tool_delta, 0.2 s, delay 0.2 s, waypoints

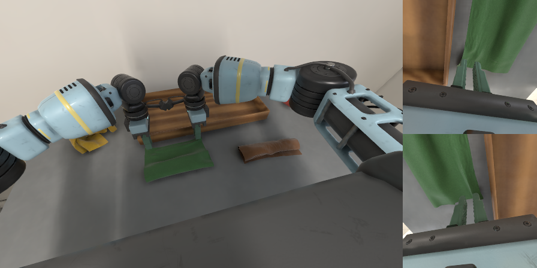R -16 453 358, 4 98 -20, -25 21 95, 14. L -191 453 313, 5 98 -21, 24 -21 -95, 14. Base. Head -14 52. Camera 499, 0 78 62, 100 0 0

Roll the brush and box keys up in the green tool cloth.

R508482497500500500540 L509519497499500500537 B500500500
